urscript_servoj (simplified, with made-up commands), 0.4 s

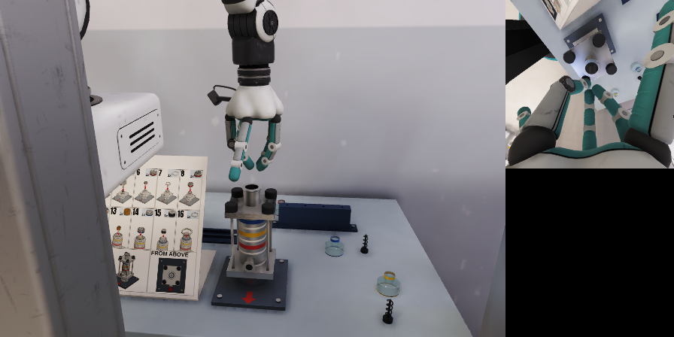R joints 34 19 133 -2 28 51, 369 -213 283, -1 -1 -100, 12 -99 1, 6, tips 0 -10 146, 113 -36 129, 7 9 147, -7 9 147, -113 -37 129. Torso joints 936. Base. Camera -326 -287 520, 94 11 -34, 11 -99 -1
servoj([0.5940, 0.3314, 2.3239, -0.0355, 0.4889, 0.8896])
rq_move(246)
set_thumb([0.000, -0.010, 0.146])
set_index([0.113, -0.036, 0.129])
set_middle([0.007, 0.009, 0.147])
set_ring([-0.007, 0.009, 0.147])
set_little([-0.113, -0.037, 0.129])
set_torso([0.936])
set_base([0.000, 0.000, 0.0000])

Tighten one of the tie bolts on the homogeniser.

servoj([0.5453, 0.3411, 2.3084, -0.0600, 0.5037, 0.0293])
rq_move(247)
set_index([0.113, -0.037, 0.129])
set_middle([0.007, 0.008, 0.147])
set_ring([-0.006, 0.009, 0.147])
